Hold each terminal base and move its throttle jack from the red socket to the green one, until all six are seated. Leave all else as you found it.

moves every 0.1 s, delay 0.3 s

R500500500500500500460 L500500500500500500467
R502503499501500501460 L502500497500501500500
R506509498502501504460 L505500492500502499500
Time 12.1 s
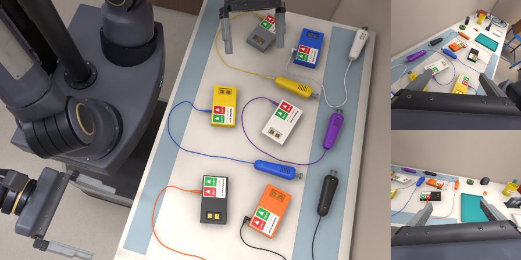C570 R456664267588538472481475405110e405593345 L530663358510556418404484477110e466590439

R514517496504502507460 L510501483500505499500
R522526495506503510460 L515503475501508498500
R529530496506504513460 L519505467501510498500
R533527497506504514460 L521507461500511498500
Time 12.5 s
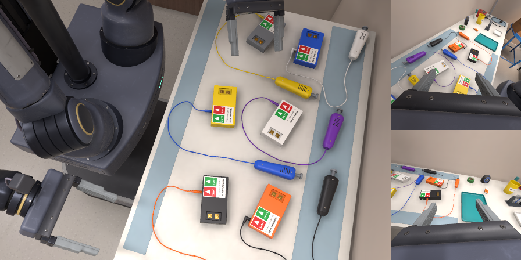C570 R459667266586544472481477405076e406592342 L533663354508556418403485481078e471590437

R537520500505504512471 L521509458500512497500
R538511502503504509500 L518511458501513497500
R541504505502505507500 L515513456501513497500
R543501508501505505500 L512514456501512497500
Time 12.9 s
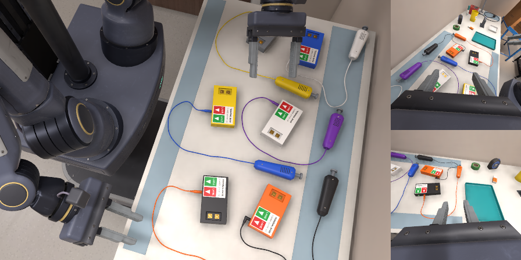C570 R471678265575560473480482404028e406590335 L540666340497557418401488495077e484592428

R538499509501504502500 L508513463500510497500
R527498508501503499500 L504510473500507498500
R520497508 L502508480500506498500
R518498508501502499500e492503462 L501507482500505498500
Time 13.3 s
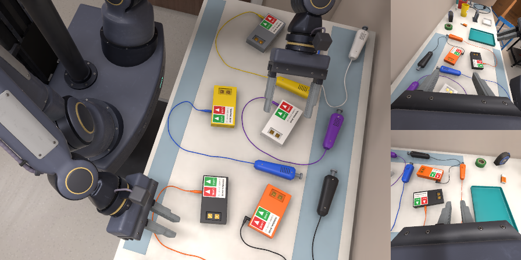C570 R489681267567568470475483405020e407588325 L547672321484559421401492514077e502599413

R519499507501503499500e495504456 L502508481500505498500
R526504509502504498500e511504450 L501511473501507498500
R535507511502507496500 L500515464501511497500
R539513513504509494500 L498519458501513497500
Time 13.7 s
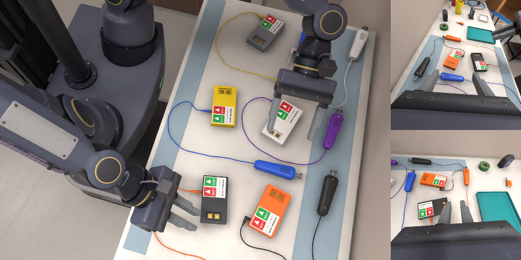C570 R500681270567568469471485406020e405588307 L548677311478560423403495524077e510605403

R536517512505510493500 L495521460501512497500
R530523510506509493500 L493526464500511497500
R522527507505508494500 L494529472500509498500
R513524504503506496500 L496526483500505499500
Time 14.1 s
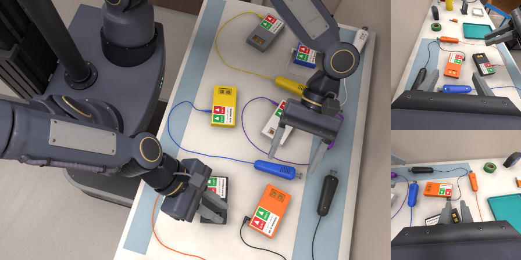C570 R515686275567565464459492409020e423591285 L547685294467562429408498540077e516617388

R506519503502503498500 L497520492500503499500
R501510501 L498511498
L499503501
R499500501
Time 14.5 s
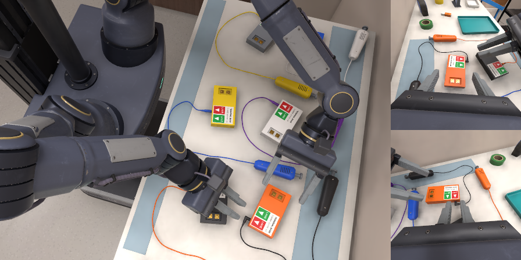C570 R523697277568563462451500413020e442598273 L546696285462563433413500549077e520627378

R499500501
hold
hold
hold
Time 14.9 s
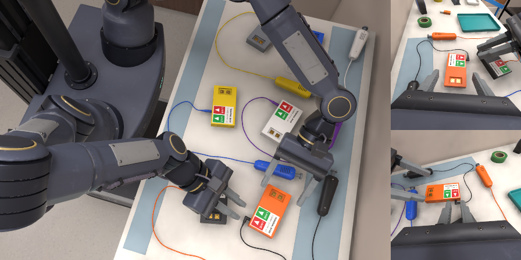C570 R522698276568563462451500413020e443599272 L546697285462563432413500549077e520627378

L499499501
R499498501 L498498502
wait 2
R499499501
hold
R499500501 L500500501
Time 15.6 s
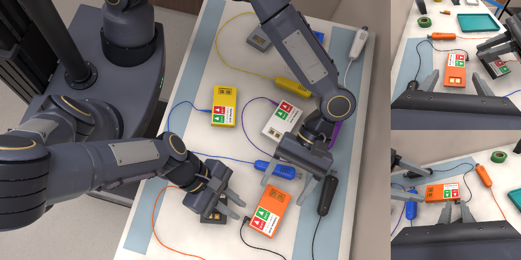C570 R522698276568563462451500413020e442599273 L545697286462563432413500549077e520627379

R500504501 L499504500
R501508501 L498509499
R502512501 L497513498
R502513501 L497515497
R501511500 L497514497
R501508500 L498512498
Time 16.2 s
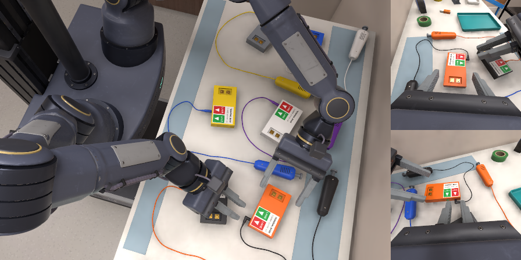C570 R523700277568563462451500413020e446601270 L545700285462563432413500549077e521629378

R501505500 L499508499
R501502500 L499504500
L499502501
R499500501
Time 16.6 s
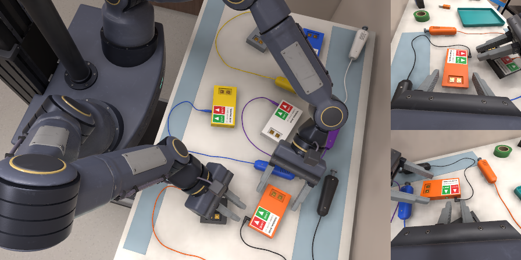C570 R523705276568563462451500413020e451604267 L544706283462563432413500549077e522632376

hold
hold
L499499501500500500460
L499499501500500500460
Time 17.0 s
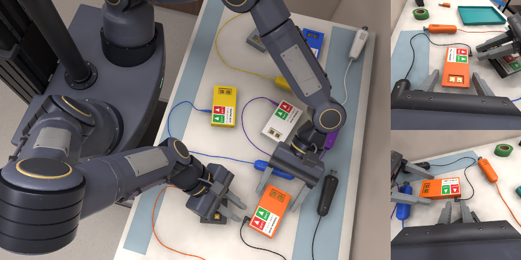C570 R524706276568563462451500413020e451605267 L544707283462563432413500549077e522632376

L499499501500500500460
L499499501499500500460
L500499501499500500490
L500499501500500500490
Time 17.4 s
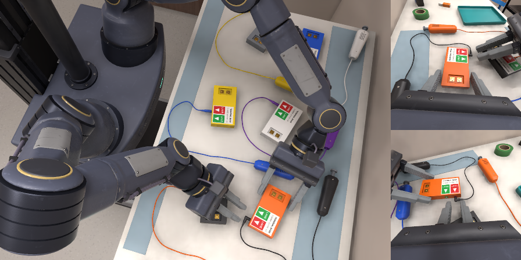C570 R524706276568563462451500413020e451605267 L544707283462563432413500549060e522632376

L500498501500500500490
L499493501
L499488501
L499485501
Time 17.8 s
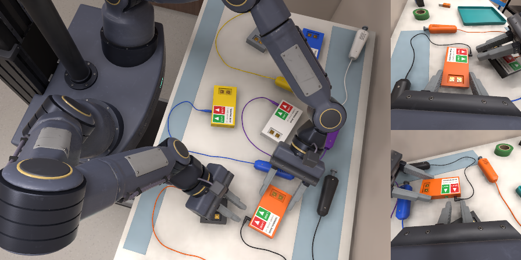C570 R524706276568563462451500413020e451605267 L544707283462563432413500549059e522632376

L499486501
L499491501
hold
hold
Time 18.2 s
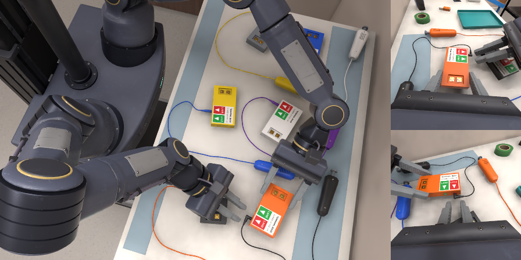C570 R524706276568563462451500413020e451605267 L544701283462563432413500549059e521630377

R504501499
R508503496
R509504495 L500500501
R507503496 L500501501
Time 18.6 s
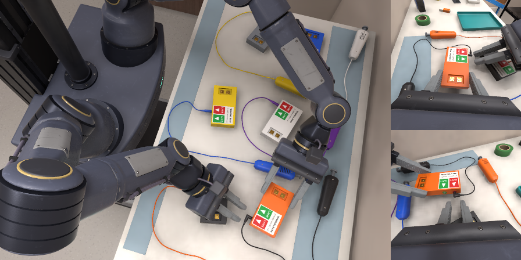C570 R524706276568563462451500413020e451605267 L544701283462563432413500549059e521629377

R503502499 L499504501
L499507501
L499509501
R500498501 L499509501
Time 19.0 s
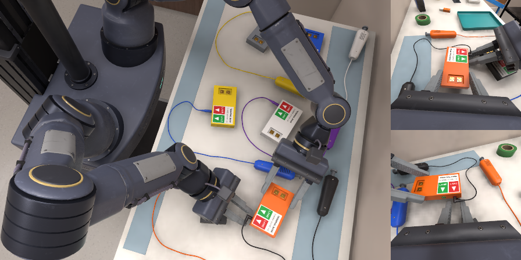C570 R528708274568563462451500413020e454607265 L544702283462563432413500549059e521630377

L499507501
L499505501
L500502501
hold
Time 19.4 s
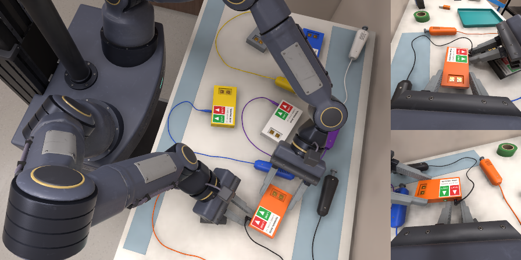C570 R528708274568563462451500413020e454607265 L544705283462563432413500549059e522631377

hold
L499499501
R499499501500500500480
hold
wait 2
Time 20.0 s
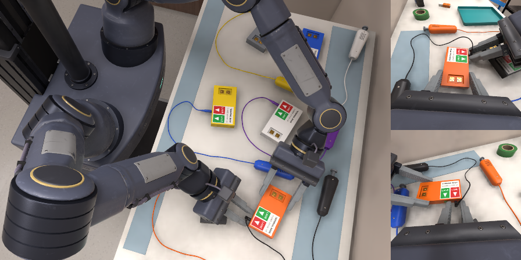C570 R528707274568563462451500413020e454607265 L544707283462563432413500549059e522632376

hold
L499499501
hold
R499500502 L500499500500498500500
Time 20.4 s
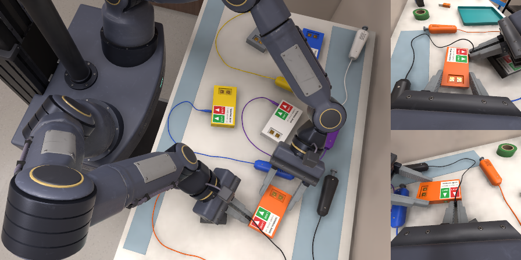C570 R528707274568563462451500413006e453607265 L544707283462563432413500549059e522632376

R497500502 L502499500
R497499503 L503499499499498499500
R497499503500500501500 L506499498499497499500
L507499497
L508499497
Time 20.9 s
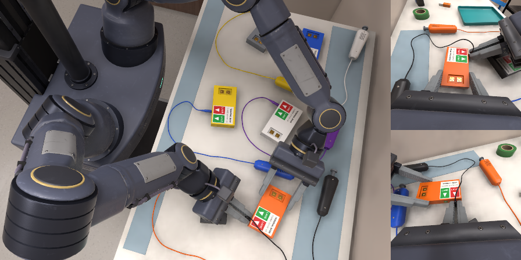C570 R527707274568563462451500413006e454607265 L544707283462563432413500549059e522632376

R498499502 L506499497
R501499500 L503499499500501500500
R503499502 L501499500500503500500
R503499507
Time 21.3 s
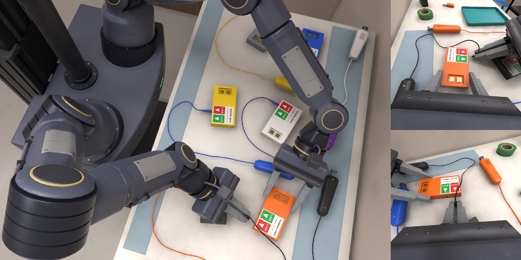C570 R527707275567563462451500413006e454607266 L547707282464563431411500546059e522634375

R506499512
R508499515
R506500511
R503499504
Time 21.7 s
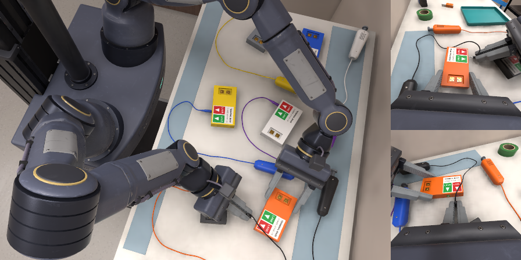C570 R528707276567563462451500413006e455607266 L547707282462563432413500549059e523635374

hold
hold
hold
R500499501500499499500
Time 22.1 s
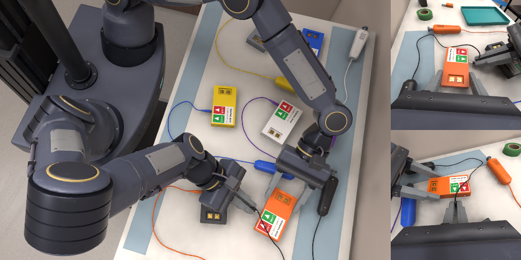C570 R531707279567563462451500413006e458608267 L547707282462563432413500549059e523635374

R501499500
R502500499
R504499498 L498499502500501501500
R505499498 L497499503500502501500
R507499496 L495499503500503501500
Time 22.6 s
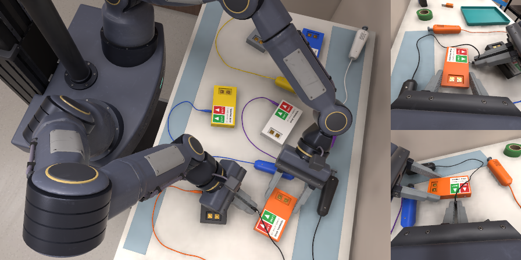C570 R531708279568563463452500412006e458608266 L547707282462563432413500549059e523635374

R507499495499500499500 L494499503
R508499495 L492499503500504502500
R507499495 L491499504501505502500
hold
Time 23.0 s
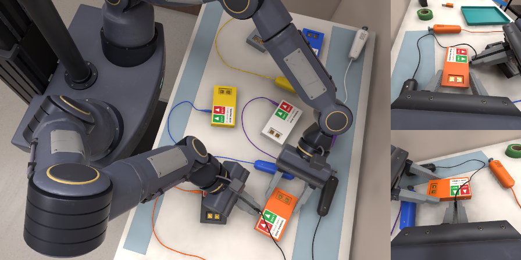C570 R533708278568563463452500412006e458609266 L548707282463563432413501548059e523635375

R503499497 L493499502500503502500
R500499499 L496499501500502501500
R499499500500501500500 L498499500500501501500
R499499501 L499499500499500500500
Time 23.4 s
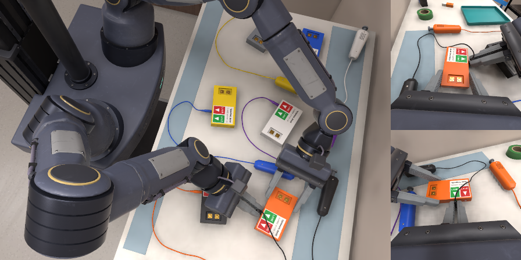C570 R534708278568563463452500412006e459609266 L547707282463563432412500548059e523635375

R499499501 L500499500
hold
hold
R499499501500500500514 L500499501500499500518
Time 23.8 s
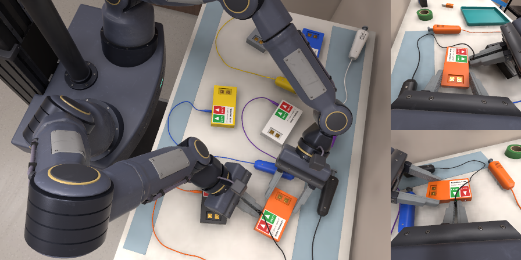C570 R534707277568563463452500413006e459609266 L547707282462563432413500549059e523635375

hold
hold
hold
R499499501
hold
